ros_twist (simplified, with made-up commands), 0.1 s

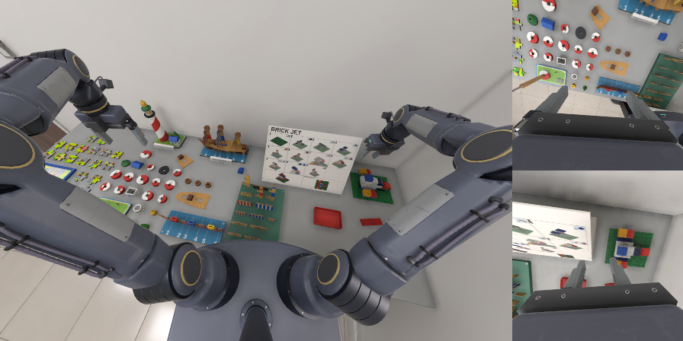R 530 -443 246, 15 0 -99, 7 -100 1, 46. L 415 454 398, 0 0 -100, 0 -100 0, 110. Base. Camera 44 4 805, 56 3 -83, 6 -100 0

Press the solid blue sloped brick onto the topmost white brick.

right_twist: {linear: {x: 0.018, y: 0.229, z: 0.054}, angular: {x: -0.01, y: 0.05, z: 0.53}}
right_gripper: {position: 0.046}
left_twist: {linear: {x: -0.002, y: 0.004, z: -0.001}, angular: {x: 0.00, y: 0.00, z: 0.00}}
left_gripper: {position: 0.110}
cmd_vel: {linear: {x: 0.000, y: 0.000}, angular: {z: 0.00}}
